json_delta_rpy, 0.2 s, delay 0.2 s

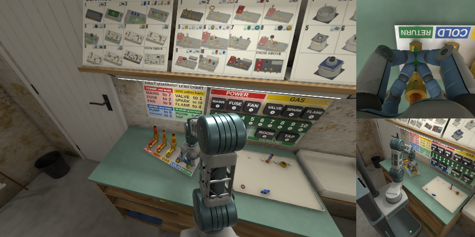R 475 198 68, 0 0 -100, 90 43 0, 12, tips 0 -15 157, 16 0 157, 0 16 157, -15 0 156. Base. Camera 24 180 735, 78 15 -61, 19 -98 0

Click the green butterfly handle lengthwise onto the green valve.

{"arm": {"position": {"x": 0.0, "y": 0.0, "z": -1.8}, "grip": 0.08, "thumb": {"thumb_x": 0.0, "thumb_y": -16.1, "thumb_z": 7.6}, "index": {"index_x": 23.2, "index_y": -1.0, "index_z": 12.0}, "middle": {"middle_x": 0.0, "middle_y": 23.4, "middle_z": 13.0}, "ring": {"ring_x": -22.2, "ring_y": 0.0, "ring_z": 11.7}}}
